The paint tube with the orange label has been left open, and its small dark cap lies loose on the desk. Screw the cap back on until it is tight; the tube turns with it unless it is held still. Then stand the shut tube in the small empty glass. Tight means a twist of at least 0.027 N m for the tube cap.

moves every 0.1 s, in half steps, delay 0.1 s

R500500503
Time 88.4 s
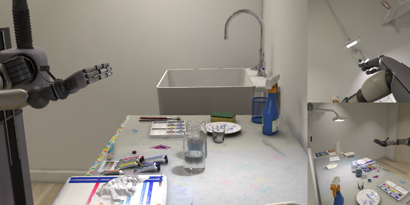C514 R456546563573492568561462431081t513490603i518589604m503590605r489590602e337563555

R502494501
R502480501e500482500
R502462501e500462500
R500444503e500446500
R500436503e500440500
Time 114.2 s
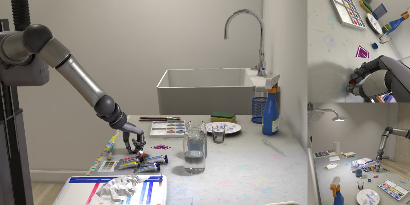C514 R479620582500600500593500536010t513526606i520548606m505550606r492534556e411519562

Rt501512496i499497498m500496497r500500497
hold
Rt501513496i499496498m500495498
Rt501511497i499495498r500500498
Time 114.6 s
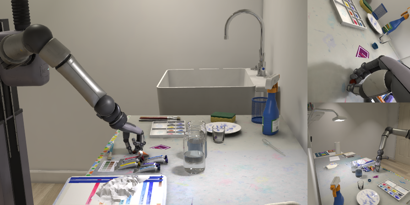C514 R479620582500600500593500536009t512527605i520547606m505549605r492534554e411519562

Rm500494498r500500498
hold
Ri499495499r500500498
hold
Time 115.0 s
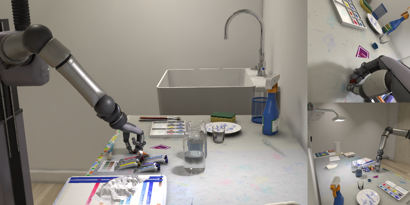C514 R479620582500600500593500536008t513528605i520547605m506550606r492534551e411519562

hold
R500496503r500501498
R499490502
R499482502
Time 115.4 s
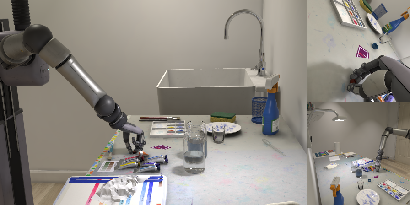C514 R479620582500600500593500536008t513528605i520547606m506550606r492534550e411519562

R499472502
R499464502
R500458500
R501454493504504501500
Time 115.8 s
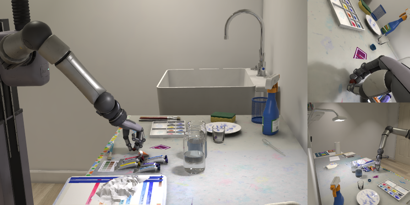C514 R479616582500600500593500536008t513528605i520547606m506550606r492535548e411516562

R501454486512508502500
R501456473519514502500
R502462463524518502500
R502468456530522501500
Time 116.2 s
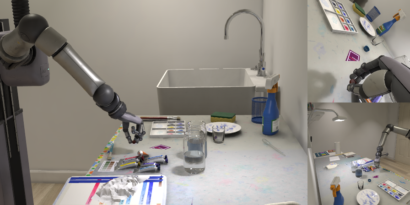C514 R479610580500600504594499534008t513528605i520547606m506550606r492535548e408511562

R502474453533526501500
R503476448537528502500e473516479
R502480443537530502500
R503482438542532503500
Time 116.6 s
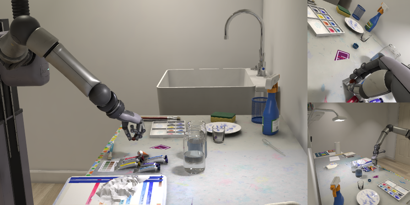C514 R479605574501598521598495521008t513528605i520547606m506550606r492535548e403512558

R503484436544534502500
R503486433547534502500
R502488430551536500500t502511497r500501500
R501494432554534500500
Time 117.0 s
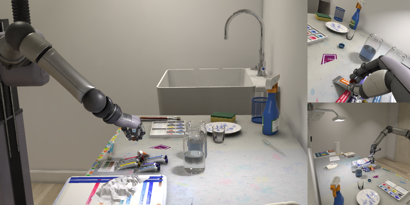C514 R480601563506588546600494498008t513528605i520547606m506550606r492535548e400517555

R500504436557532499500
R500518446559526496500
R501532460559520493500
R500540477552512490500
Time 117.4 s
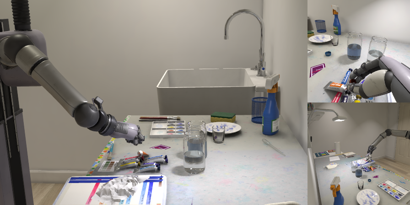C514 R481601553516569570598498479008t513528605i520547606m506549606r492536548e400527553

R499544494543506491500
R500542510533502491500
R502538520523502493500
R504528524514502496500
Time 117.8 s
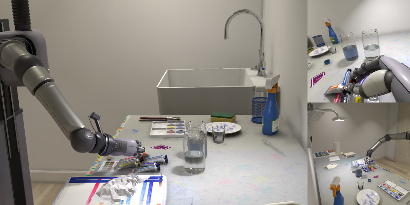C514 R482607550523547585596500474008t513528605i520547606m506549606r492536548e404542555

R504518524
R504512524
R502508520
R503504512
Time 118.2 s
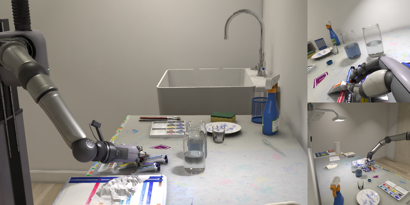C514 R482611554525542588596500473008t513528605i520547606m506549606r492536548e406547557

hold
hold
hold
R499498504
R501498506
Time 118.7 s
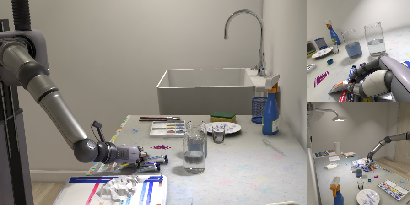C514 R483612555525542588596500473008t513528605i520547606m506549606r492536548e406547557

R501500506
R502500507
hold
R501500506
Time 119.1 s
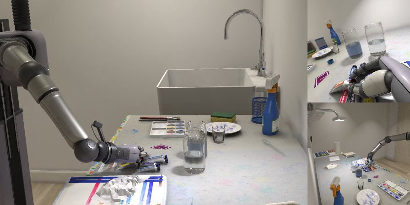C514 R483612556525542588596500473008t513528605i520547606m506549606r492536548e406547557

R501500506
R501500506
R501500506
R501500506
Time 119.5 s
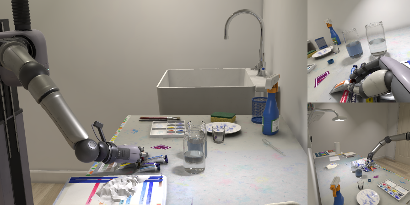C514 R483613556525542588596500473008t513528605i520547606m506549606r492536548e406547557

R499500507
hold
hold
hold
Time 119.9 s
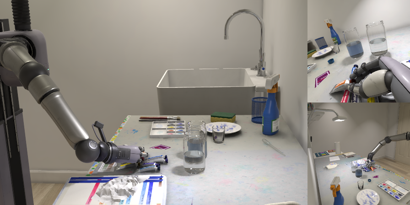C514 R484613557525542587596500473008t513528605i520547606m506549606r492536548e406547557

hold
R500498500i498494498
R498496499
R498496496
R497494495
hold
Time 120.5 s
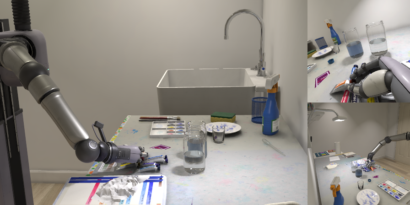C514 R484613557525542588596500473008t513528605i520547606m506549606r492536548e406547557

R497496497
hold
hold
hold
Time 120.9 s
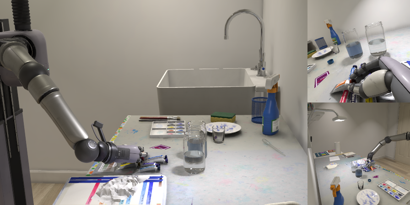C514 R483612556525542587596500473008t513528605i520547606m506549606r492536548e406547557

R500492503494498501500
R499486504489494501500
R502476507482492503500
R501470508475488506500
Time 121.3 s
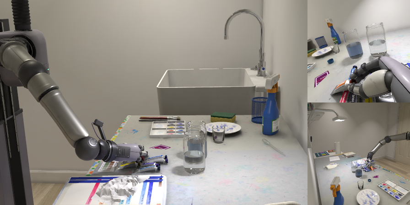C514 R483612556524544587597500474008t513528605i520547606m506549606r492536548e406546557

R503462512467486507500
R502458517459482506500
R499454530453478504500
R495454542448472502500t500510497
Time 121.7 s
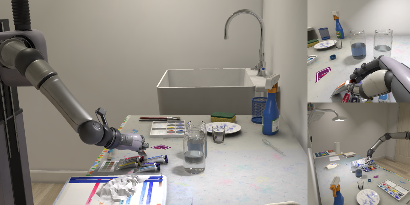C514 R484606558514561578598499483008t513528605i520547606m506549606r492536548e405536555

R488456560443464498500e489406507
R483460576438458494500e492404514
R477466596433450490500
R471468610430444488500
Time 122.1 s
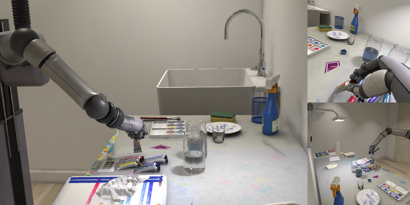C514 R482600567502583555600495504008t513528605i520547606m506549606r492536548e403521556

R467472617430436485500
R466476616434428483500
R467484605443420482500
R474490587454412484500
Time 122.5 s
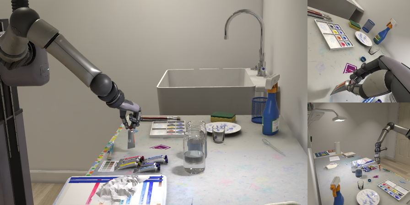C514 R476597584497598518591495542008t513528605i520547606m506549606r492536548e403506561

R482496557470406486500
R491502531485402493500
R496506512494400498500e538536507
R497506503498400499500e547544512
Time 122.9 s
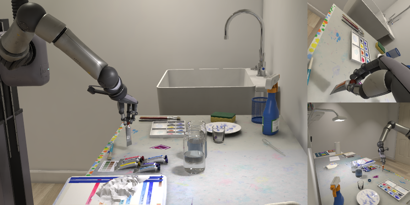C514 R474596593500600500556500583008t513528605i520547606m506549606r492536548e407503566

R499504502500406500500
R499504502500416500500
R499502502500430500500
R499502502502444501500
